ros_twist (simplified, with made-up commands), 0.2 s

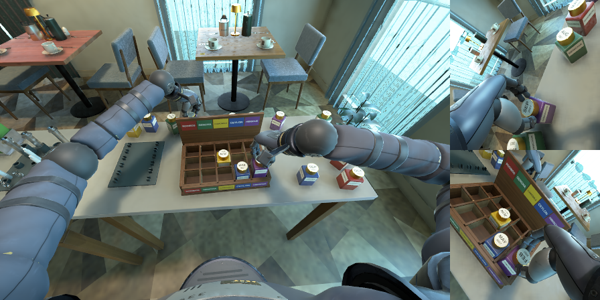R 429 -147 121, 2 0 -100, 93 37 2, 29, tips 15 25 124, 24 68 126, 7 69 126, -11 43 56, -22 42 51. L 715 90 88, 8 11 -99, -80 59 0, 38, tips 15 -20 124, 24 -73 125, 7 -73 126, -10 -40 66, -21 -39 59. Base. Head -5 51. Camera 126 -7 552, 63 -5 -78, -9 -100 0

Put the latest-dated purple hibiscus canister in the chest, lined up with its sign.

right_twist: {linear: {x: 0.001, y: 0.000, z: -0.081}, angular: {x: 0.00, y: 0.00, z: 0.00}}
right_gripper: {position: 0.015}
right_thumb: {thumb_x: 0.000, thumb_y: 0.000, thumb_z: 0.000}
right_index: {index_x: 0.000, index_y: 0.000, index_z: 0.000}
right_middle: {middle_x: 0.000, middle_y: 0.000, middle_z: 0.000}
right_ring: {ring_x: 0.000, ring_y: 0.000, ring_z: 0.000}
right_little: {little_x: 0.000, little_y: 0.000, little_z: 0.000}
left_twist: {linear: {x: -0.004, y: 0.000, z: -0.015}, angular: {x: 0.00, y: 0.00, z: 0.00}}
left_gripper: {position: 0.030}
left_thumb: {thumb_x: 0.000, thumb_y: -0.010, thumb_z: 0.000}
left_index: {index_x: 0.000, index_y: 0.009, index_z: 0.000}
left_middle: {middle_x: 0.000, middle_y: 0.014, middle_z: 0.000}
left_ring: {ring_x: 0.000, ring_y: 0.000, ring_z: 0.000}
left_little: {little_x: 0.000, little_y: 0.000, little_z: 0.000}
cmd_vel: {linear: {x: 0.000, y: 0.000}, angular: {z: 0.00}}
head: {pan: 0.00, tilt: 0.00}
